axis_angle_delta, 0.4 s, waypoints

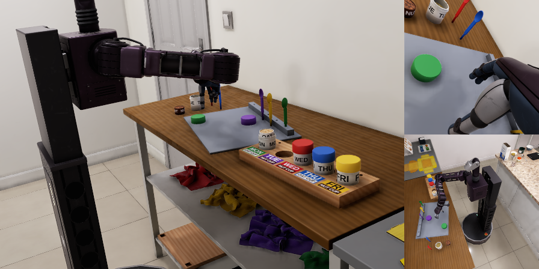R 453 29 106, 0 0 -100, 83 55 0, 75, tips 12 -4 105, 20 83 105, 5 83 105, -8 34 56, -18 33 49. Base. Camera -275 -1372 549, 42 84 -34, 88 -47 -9

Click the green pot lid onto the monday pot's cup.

position: -0.2 8.9 -3.0; rotation: 0.06 -0.07 1.00 6.5; gripper: 7.6; thumb: 0.0 0.0 0.0; index: 0.0 0.0 0.0; middle: 0.0 0.0 0.0; little: 0.0 0.0 -0.1
base: 0.0 -0.1 0.0
